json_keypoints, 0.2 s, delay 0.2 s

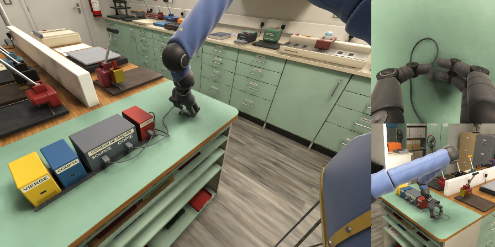R 698 -403 19, 24 -47 -85, -96 2 -29, 11, tips 0 -17 157, 15 16 160, -15 16 160. Camera 341 270 512, 36 -71 -61, -89 -46 1
{"arm": {"points": [668.8, -346.6, 120.5, 712.8, -403.5, 23.1, 682.8, -402.8, 14.2], "thumb": [0.0, -17.3, 157.1], "index": [15.2, 16.5, 160.2], "middle": [-15.2, 16.4, 160.0]}}

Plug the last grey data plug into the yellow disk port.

{"arm": {"points": [685.0, -353.1, 120.3, 724.6, -403.2, 17.5, 693.6, -402.4, 10.1], "thumb": [0.0, -18.1, 159.6], "index": [15.2, 17.0, 159.9], "middle": [-15.2, 16.3, 159.7]}}
